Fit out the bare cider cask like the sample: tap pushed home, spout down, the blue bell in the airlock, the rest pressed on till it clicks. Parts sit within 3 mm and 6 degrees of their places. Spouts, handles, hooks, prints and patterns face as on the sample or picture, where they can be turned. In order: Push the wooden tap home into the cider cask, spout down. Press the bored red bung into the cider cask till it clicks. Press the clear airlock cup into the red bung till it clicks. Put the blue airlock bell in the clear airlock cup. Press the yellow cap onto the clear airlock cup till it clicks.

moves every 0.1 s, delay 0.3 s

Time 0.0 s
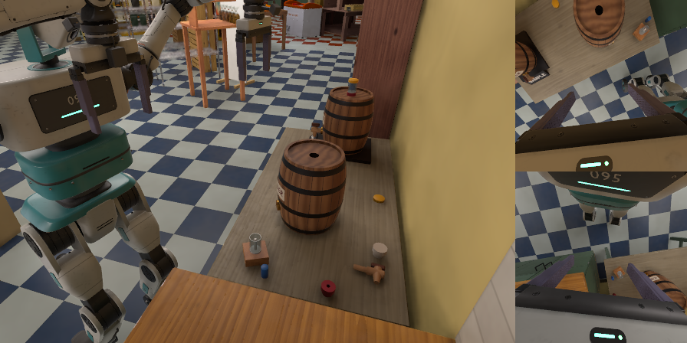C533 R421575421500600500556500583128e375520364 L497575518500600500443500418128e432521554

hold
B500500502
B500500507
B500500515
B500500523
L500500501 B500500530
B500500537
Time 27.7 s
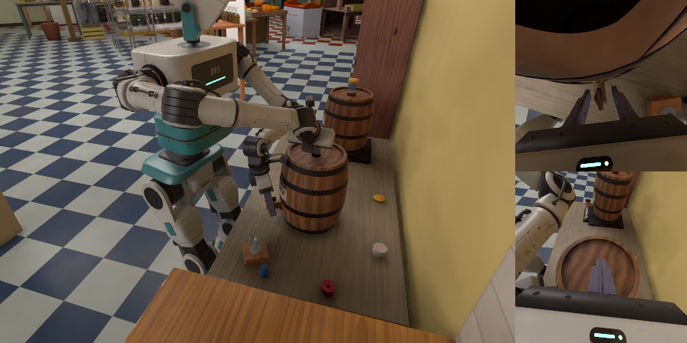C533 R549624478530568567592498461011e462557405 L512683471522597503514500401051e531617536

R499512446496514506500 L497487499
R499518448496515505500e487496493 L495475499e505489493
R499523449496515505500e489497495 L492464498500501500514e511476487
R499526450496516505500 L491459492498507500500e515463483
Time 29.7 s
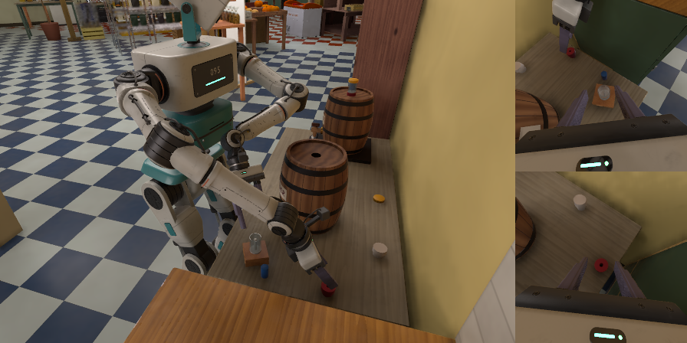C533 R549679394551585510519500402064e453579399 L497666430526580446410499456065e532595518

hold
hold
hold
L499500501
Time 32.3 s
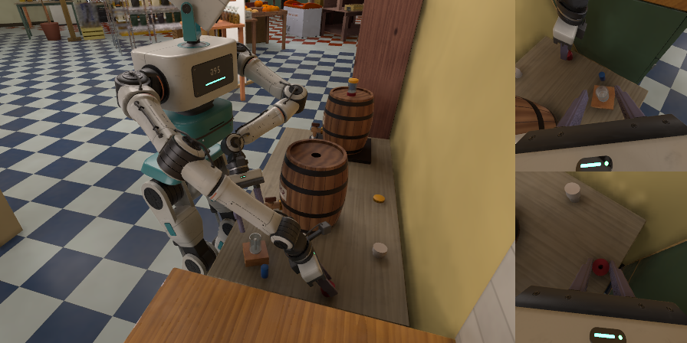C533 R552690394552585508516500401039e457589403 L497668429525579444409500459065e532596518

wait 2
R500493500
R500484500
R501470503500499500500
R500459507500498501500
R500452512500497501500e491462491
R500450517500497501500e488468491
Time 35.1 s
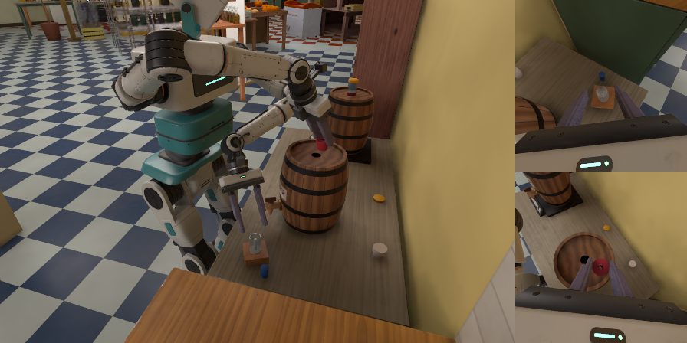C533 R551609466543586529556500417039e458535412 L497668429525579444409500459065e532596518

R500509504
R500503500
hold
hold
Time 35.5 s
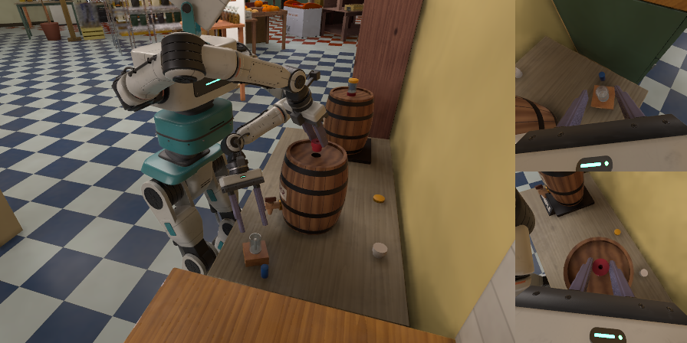C533 R550618478541585532562500421039e463538415 L497668429525579444409500459065e532596518

R500503499500500499500
R500507499500500498500
R500510499
R500510499
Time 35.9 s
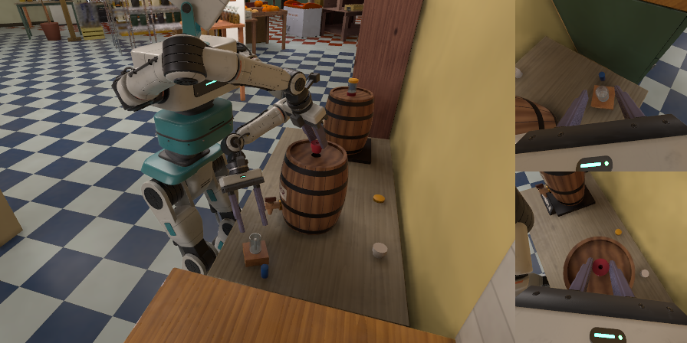C533 R550619478541585533562500422039e463538415 L496668429525579444409500459065e532596518

R500512500
R500514500e504503502
R500516500e504503503
R500516500e504505502
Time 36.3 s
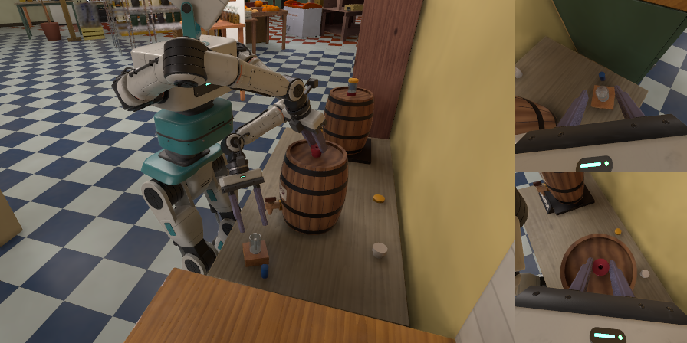C533 R550623478543584533562499422039e464539415 L497668429525579444409500459065e532596518

R500520500e505506502
R500524500
R500525500
hold
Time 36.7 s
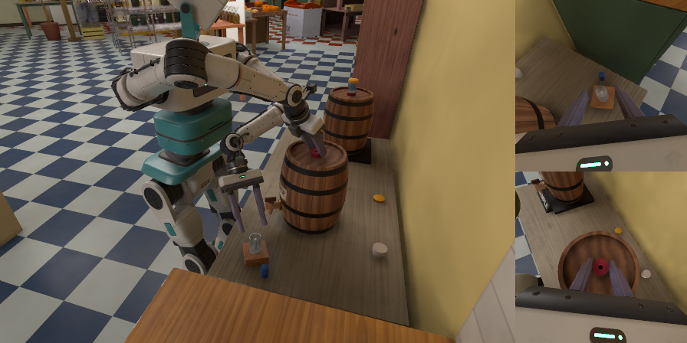C533 R550627478544584533562499421039e465540415 L496667429525579444409500459065e532596518

hold
R500518500
R500512500
R499505499
R499499499
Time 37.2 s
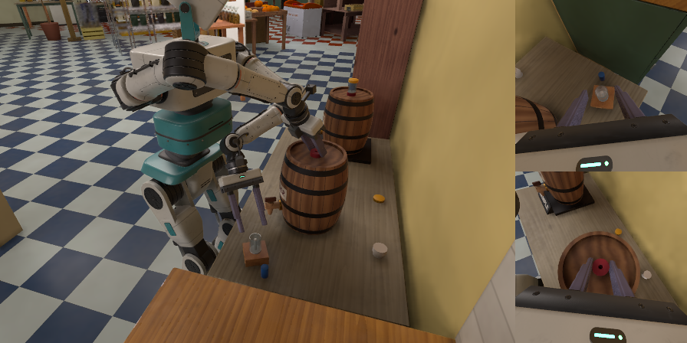C533 R550627478544583534562499421039e465541415 L496667429525579444409500459065e532596518

R500498500
hold
hold
hold
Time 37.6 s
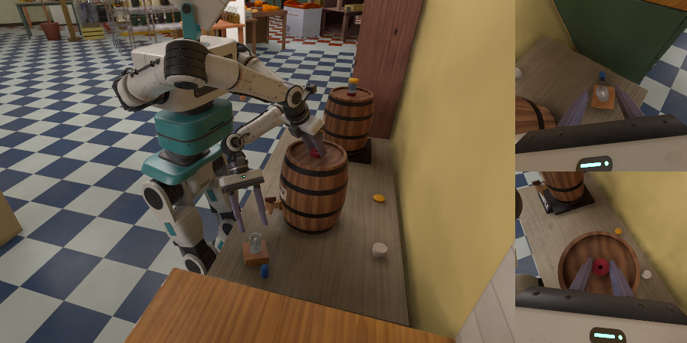C533 R550627478544584534562499421039e464540415 L497668429525579444409500459065e532596518

R500500500500500500500
hold
hold
hold
R500500500500500500525
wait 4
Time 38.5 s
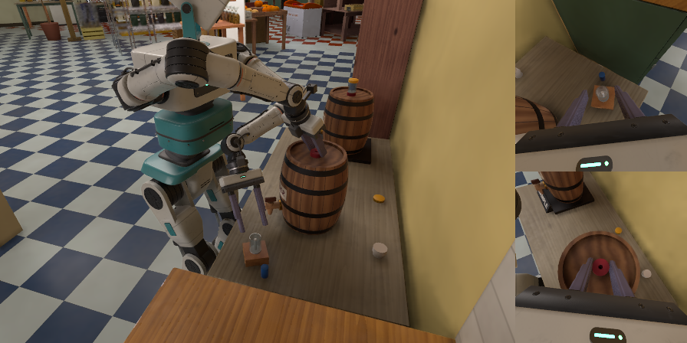C533 R550627478543584533562499421039e465540415 L497668429525579444409500459065e532596518

hold
R499500500
R498495499 L501504499
R497488498500499500500 L501510497
R497478494 L502517495499500500500
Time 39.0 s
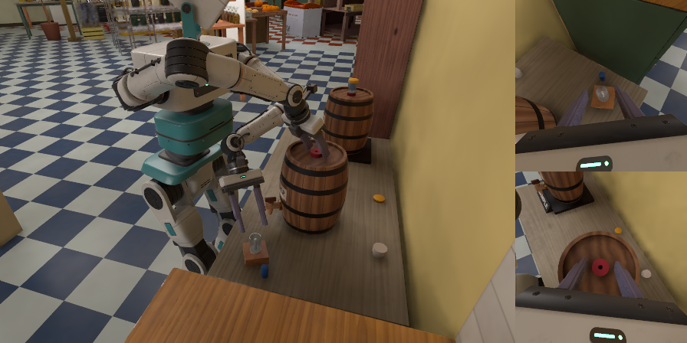C533 R550627478543584533562499421064e464540415 L497668429525579444409500459065e532596518

R499469490 L503522494
R507467483502500499500 L503524493
R517468476503501497500 L503523492
R523472471504501496500 L502520494e493508497
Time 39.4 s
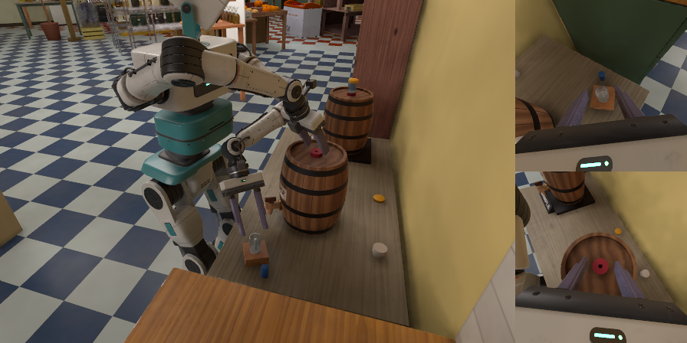C533 R549621476543584533562499422064e462539414 L497672428525579444409500459065e530598518

R526475470504501496500 L502515496499500499464e494505497
R527478471504501496500 L502508497
R526481474503501496500
R519486480502501496500
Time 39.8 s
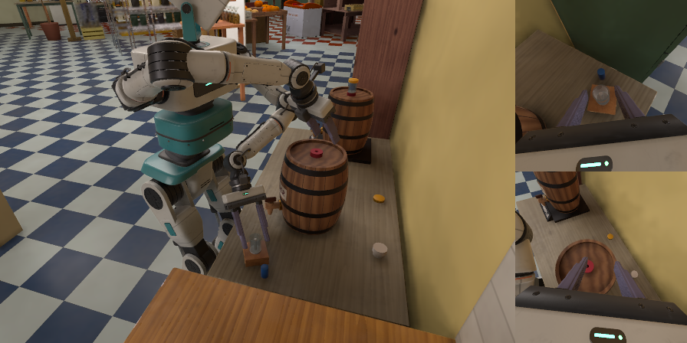C533 R553609468546582535562499421064e457540409 L498681425525579444409500459065e527603518

R512491488
R506496493501500499500
hold
hold
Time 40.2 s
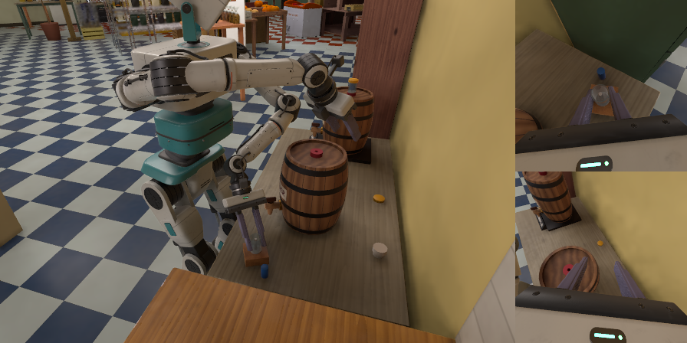C533 R565599456551576539561500421064e459545407 L499684424526578443409500459036e526604517

L500500500500500500490
hold
hold
hold
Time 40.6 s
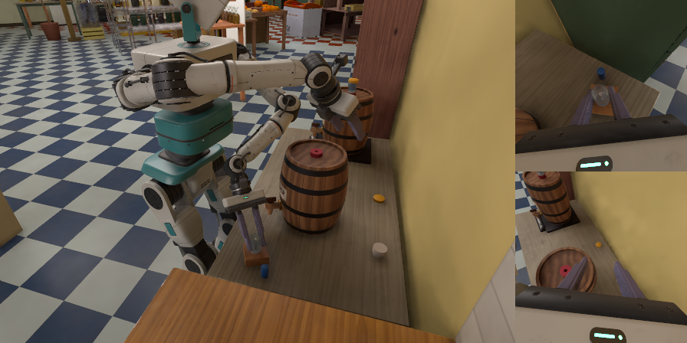C533 R566598454552576540561501421064e459547407 L499684424526578443409500459036e526604517

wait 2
L500493500
L500485500
L500475500
L501467501
L504458503e514475501
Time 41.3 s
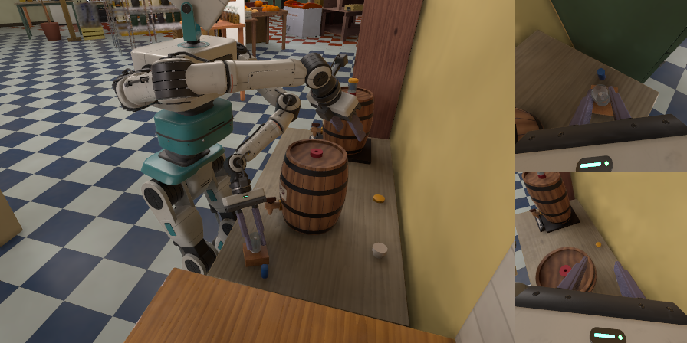C533 R566598454552576540561500421064e459546407 L499682424526578443409500459036e526604517

L507452505e517471504
L510450508e518471508
L513450512e518471511
L516451515e519470515
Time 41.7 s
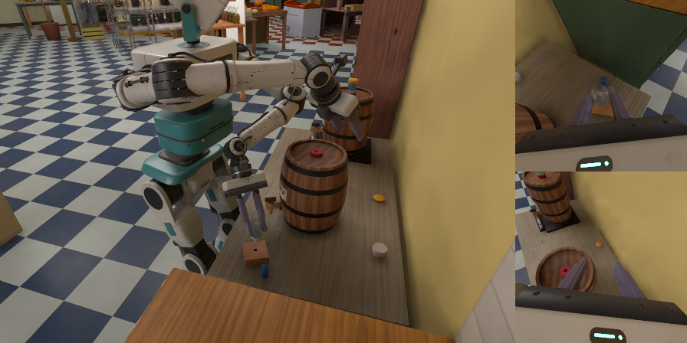C533 R566598454552576540561500421064e459547407 L500666425526578442409500459036e531597518

L518453517e519471519
L521455519e519473524
L523457521e518475527
L525460523e518475531
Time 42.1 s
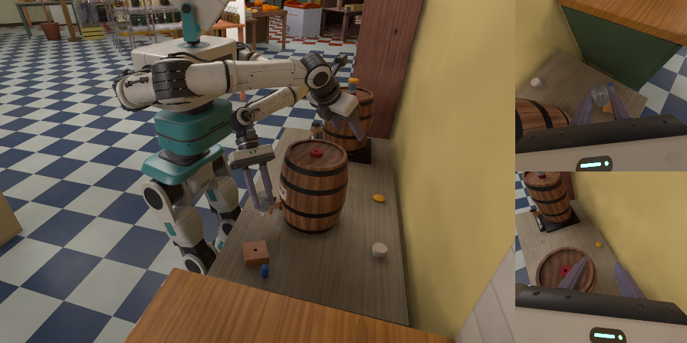C533 R566598454552576540561500421064e459547407 L506644431526578442409500459036e539584523

L526462525
L528464527
L530467529501501500500
L532471531
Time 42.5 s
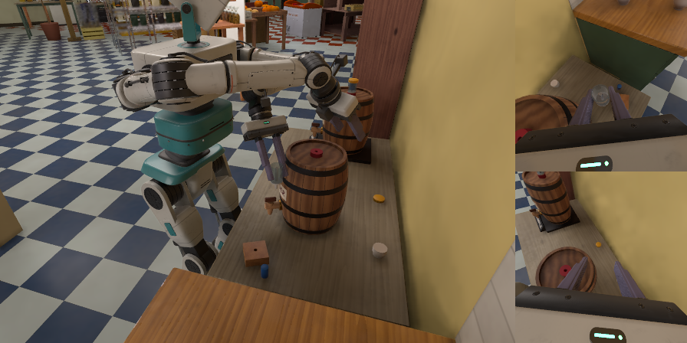C533 R566598454552576540561500421064e459547407 L516625441526578442409500459036e547572534

L534475533e508488550
L535481535e505493552
L535486536e501497551
L534496535e498503549
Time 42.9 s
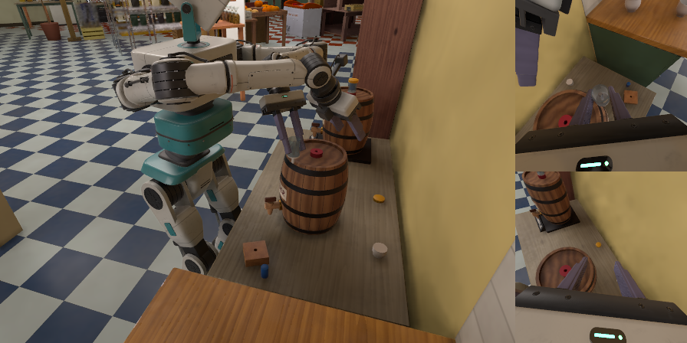C533 R566598454552576540561500421064e459547407 L529612454525578443408500460036e553565553

L531504532
L521510522
L511512511
L504509503500500500500
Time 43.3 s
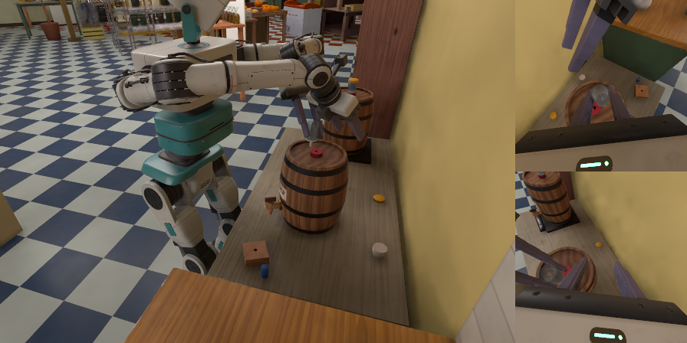C533 R566598454552576540561500421064e459547407 L544607469525578443408500460036e554564575

hold
hold
hold
L500504500
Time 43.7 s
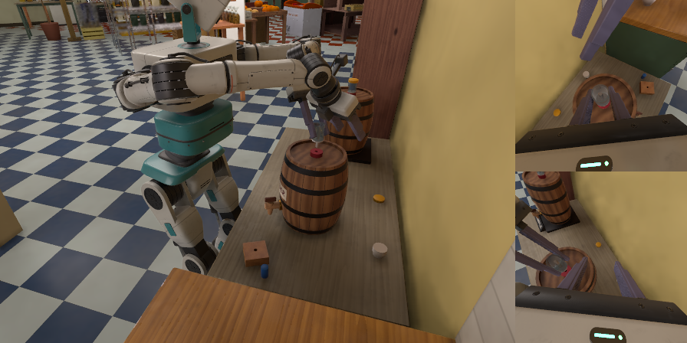C533 R566598454552576540561500421064e459547407 L549611474525578442408500461036e552567584

L500508499499500500500
L500509499
L501509500
L500511500500500499500
L500512500
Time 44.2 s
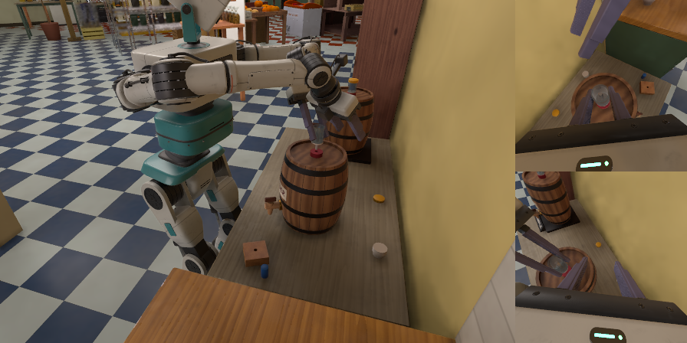C533 R566598454552576540561500421064e459547407 L549613473525578442408500461036e552568584

L500514500
L500516500
L500516500
L500516501
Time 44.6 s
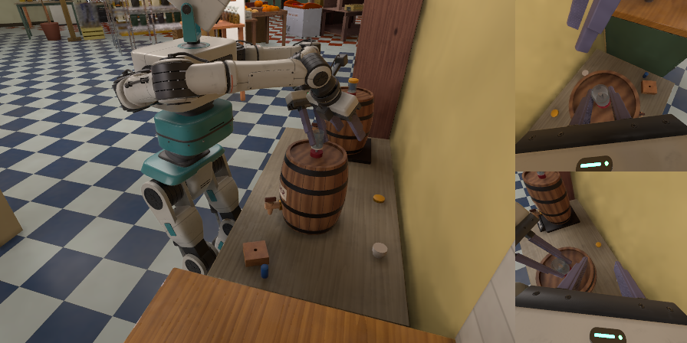C533 R566598454552576540561500421064e459547407 L549617473525577442408501461036e552571585

L500521501
L500525501
L500526501
hold
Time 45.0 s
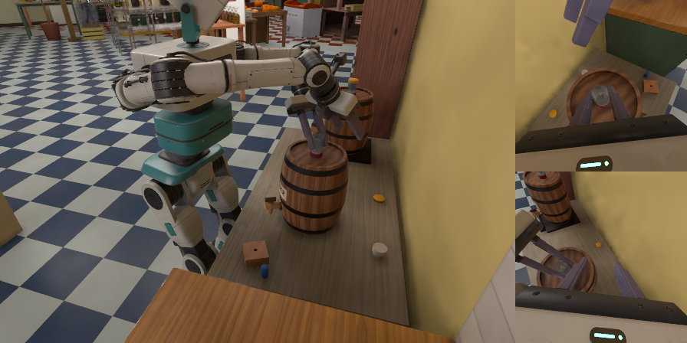C533 R566598454552576540561500421064e459547407 L549621473526576441408501461036e552573585

hold
R503501499 L500519501e499505500
L500513501e500500502
Re499498501 L500506501e500500501
L500500501
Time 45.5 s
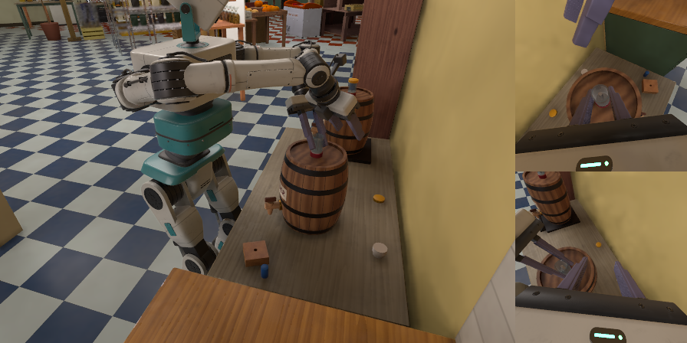C533 R566598454552576540561500421064e459547407 L549621473525577442408500461036e552573585

L499499501
hold
hold
L499498501500500500529
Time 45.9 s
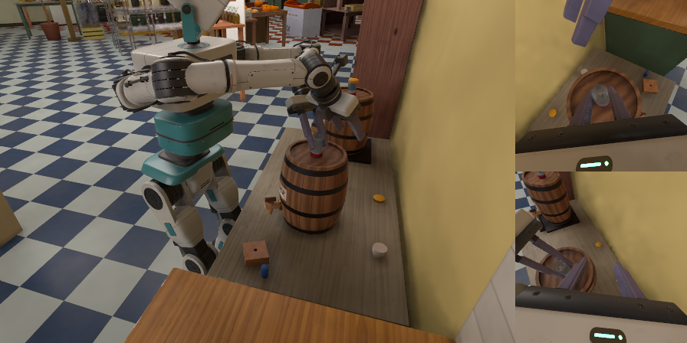C533 R567598454552576540561500421064e459546407 L549621473525577442408500461036e552572585

hold
hold
hold
L500499501
hold
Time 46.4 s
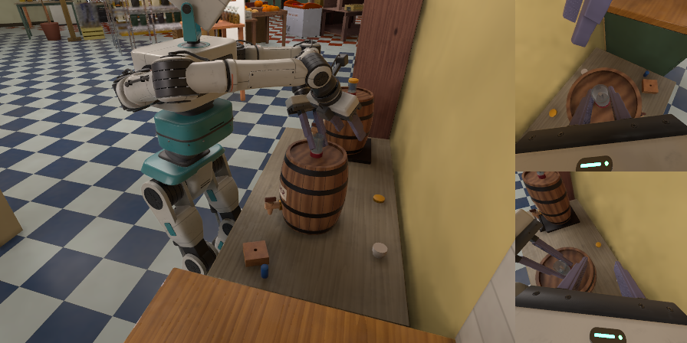C533 R567598454552576540561500421064e459546407 L549621473525577442408500461036e552572585

R499501499500500500482 L500500500
R496505497499499500500 L499494502
R492511493499498500500 L498485504
R484521486498497501500 L496472509
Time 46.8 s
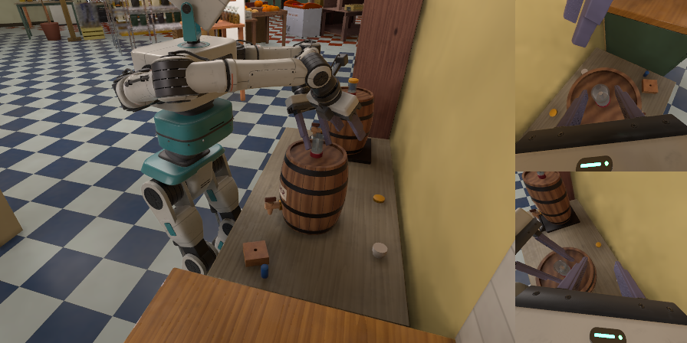C533 R567598454552576540561500421064e459546407 L549620474525577442408500461065e552572585

R476530480498496502500 L497464514500499500500
R471536477498495502500 L512472519501497501500
R470538476497495502500 L529487523502495501500
R470538476497495503500 L540504523502494502500
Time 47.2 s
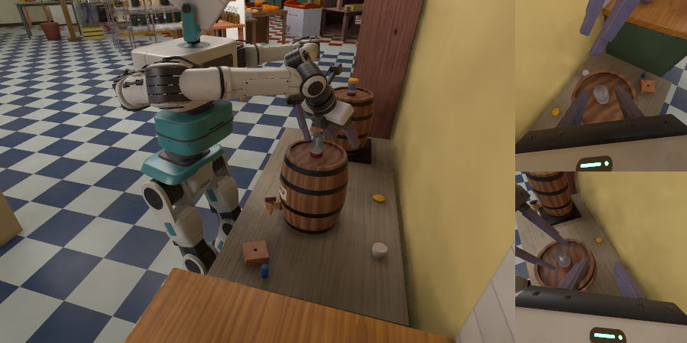C533 R563603451550577540563499422064e456548404 L548614476525577442408500461065e552569587

R469537476497494503500 L544517521501493502500e492505521
R468538475497494503500 L544526519502492501500e494507516
R468538475497494503500e479515489 L543529517502492501500
R469537476497493503500e481514491 L541532516502492501500
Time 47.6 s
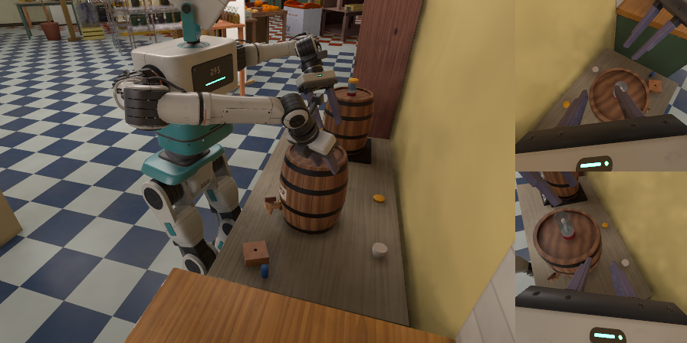C533 R548621439544580541569498428046e447555396 L561608486528579445411499454065e549567595

R469537477498493502500e481514492 L540534515501492501500
R468538476498494503500 L539536514501492501500
R468537476497494503500 L537537512502492500500
R468538477497494502500 L535539511502492500500
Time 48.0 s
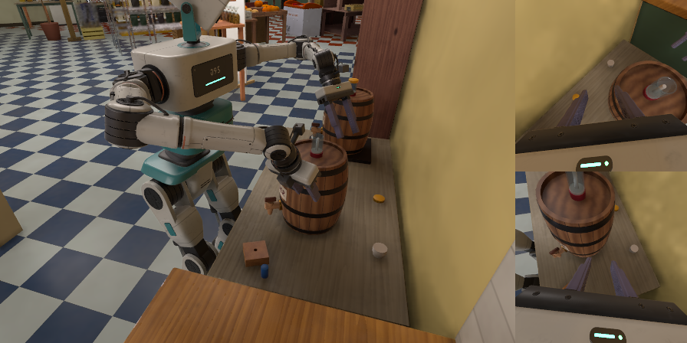C533 R534637429537583541576498435046e438562391 L579621493532581451417499444065e547570600

R468538477498495502500 L533541510501492501500
R469538478498495502500 L531543509501493500500
R470539479498495502500 L530543508501493500500
R472539481498495502500 L529544507501493500500
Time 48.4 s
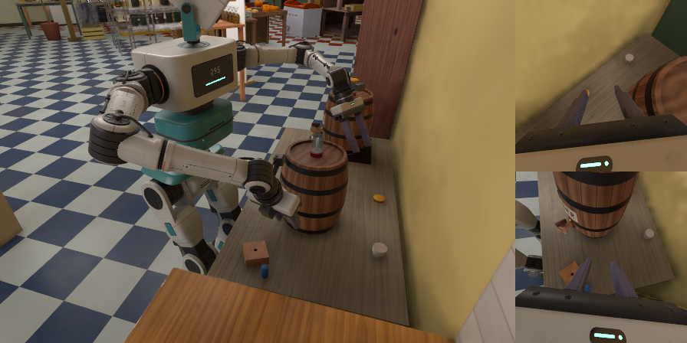C533 R522652420532585541581498442046e429569389 L593636498536582456424499435065e547576599

R476537485499496502500 L527545506501493500500
R485529492499497502500 L525547504500494500500e503517481
R494519497499498501500 L523547503500495500500e503518478
R499509499 L520546501500495499500e501521477
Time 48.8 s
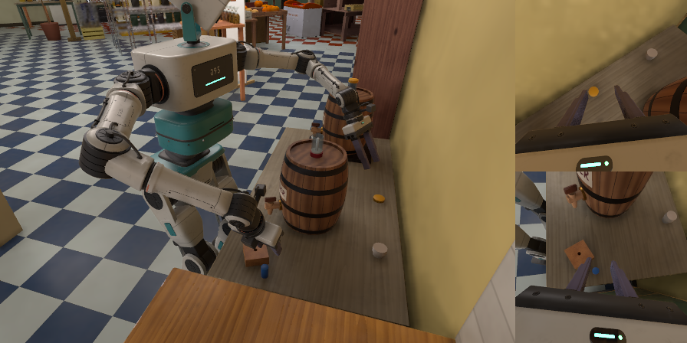C533 R507671410526587541586499449046e423577388 L608657502540584462432499427065e549583594

R500503500 L516543500501496499500e500521476
R500500500 L511531499500497500500e499516481
L506519498500498500500e499509487
L503509498
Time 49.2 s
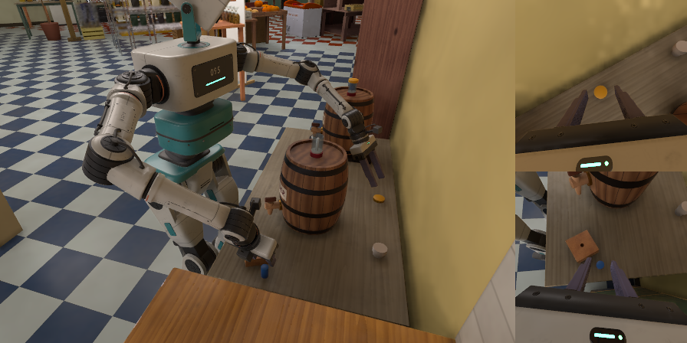C533 R505678408524588541587500451046e424581388 L618678503543584466438500422065e550591584

hold
hold
hold
hold
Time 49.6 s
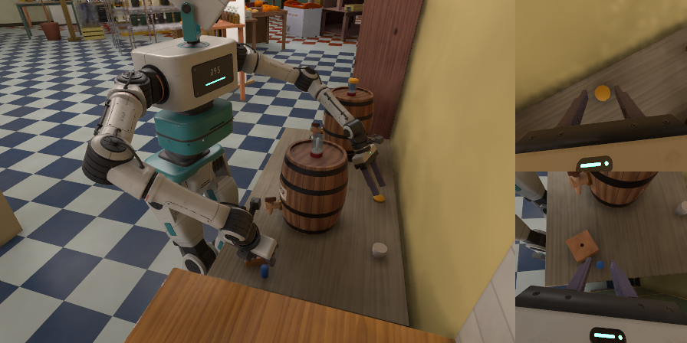C533 R505678408524588541587500451046e424581388 L620685502543584467440500420065e549596578

hold
R500504501
R501509502
R502515503
R503518504
R502516504e508506502
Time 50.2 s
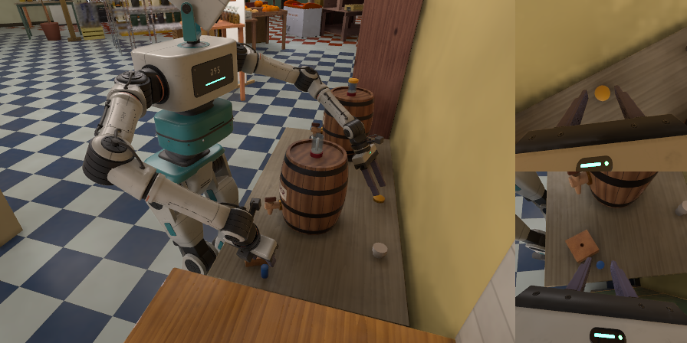C533 R505679409524588541587500451046e424581388 L620685502543584467440500420065e549596578

R501511502e505504502
R501505501e503501501
R500502501
hold
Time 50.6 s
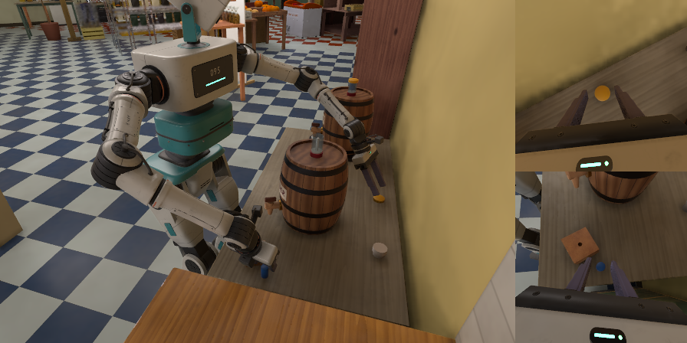C533 R505685410524588541587500451046e427584389 L620685502543584467440500420065e550596578

R500500500500500500473
hold
hold
hold
hold
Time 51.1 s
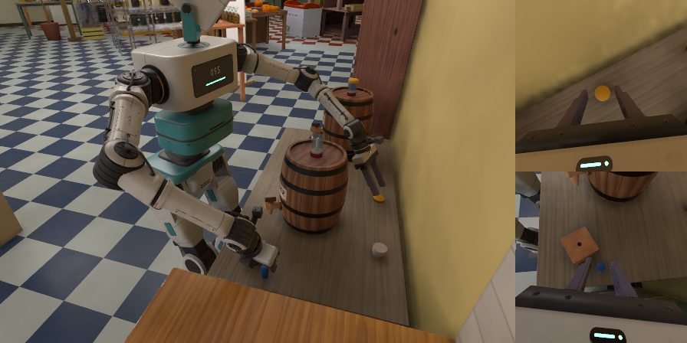C533 R506686410524588541587499451046e428585390 L620685502543584467440500420065e549596578

hold
hold
R499500500500500500496
hold
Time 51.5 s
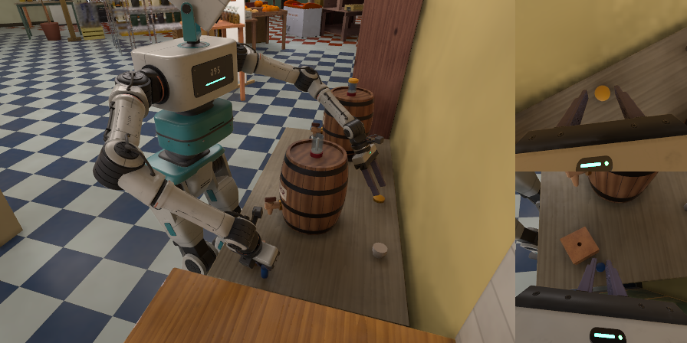C533 R506687410524588541587499451022e428585390 L620685502543584467440500420065e549596578

R500500499
hold
R500499500
R500493500
R501485500
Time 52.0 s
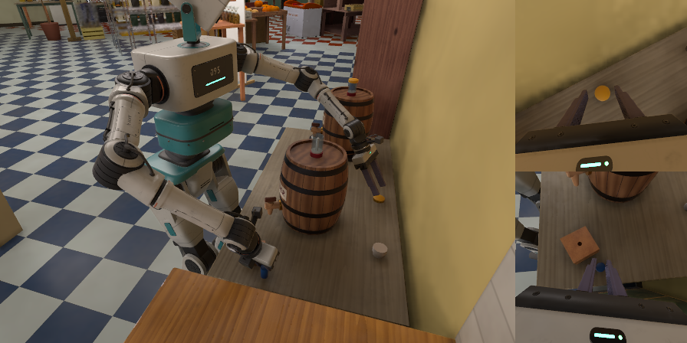C533 R506687410524588541587499451022e428585390 L620685502543584467440500420065e549596578

R502472503
R504461506
R508455510
R512453515
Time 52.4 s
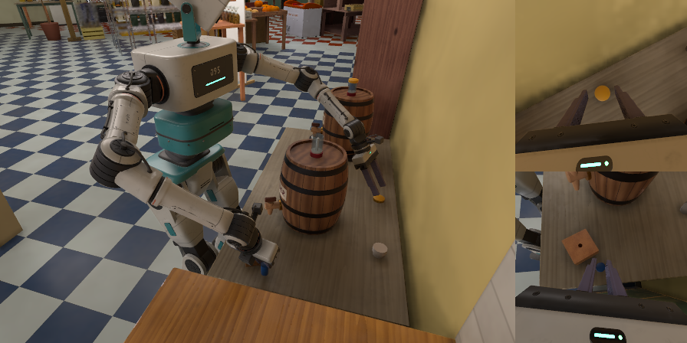C533 R506682410524588541587499451022e427583389 L620685502543584467440500420065e549596578

R515453518e504478499
R516455520e507478501
R517457523e510480502
R518458524e514480504
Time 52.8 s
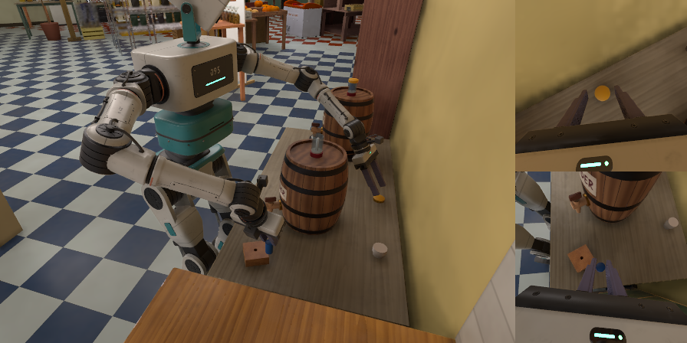C533 R509665415524588541587499451022e424574388 L620685502543584467440500420065e549596578

R519459526
R519459527
R520459528
R520462529
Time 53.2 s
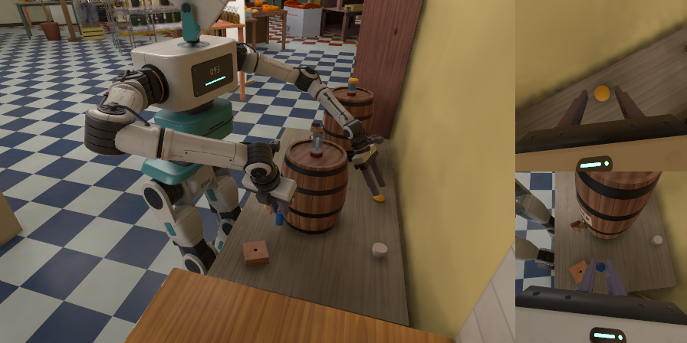C533 R517644425524588541587499451022e429565389 L620686502543584467440500420065e549596578

R521463530
R520464531
R520465532
R521466533e524479517
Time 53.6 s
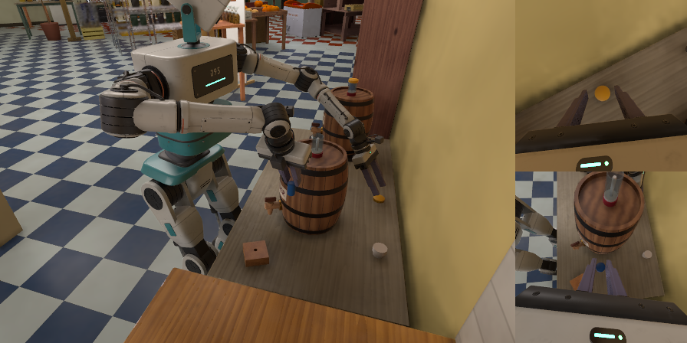C533 R526626438523588541587500451022e437557392 L620685502543584467440500420065e550596578

R521467535500500500500
R521468536
R521471537
R521473538
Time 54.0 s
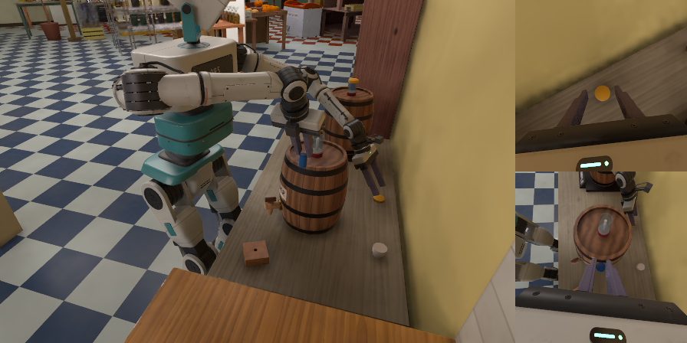C533 R535611452523588541587500451022e447549399 L620685502543584467440500420065e550596578

R520479539
R519487537
R513497526
R507506513e507499508
